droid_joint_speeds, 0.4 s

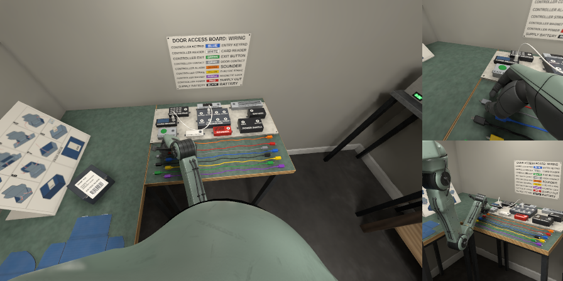R joints -30 5 120 18 -82 28, 468 361 883, -21 50 -84, 94 33 -4, 5, tips 20 39 148, 21 74 149, 8 52 88, -14 48 78. Torso joints 596. Base. Head 14 53. Camera 102 18 1568, 58 14 -80, 23 -97 0

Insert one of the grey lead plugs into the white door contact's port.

[-0.04, -0.04, -0.09, -0.02, 0.14, -0.01, 0.93, 0.000, -0.009, 0.003, 0.000, 0.008, 0.003, 0.000, 0.000, 0.004, 0.000, 0.000, 0.003, 0.000, 0.000, 0.000, 0.000, 0.00, 0.00]
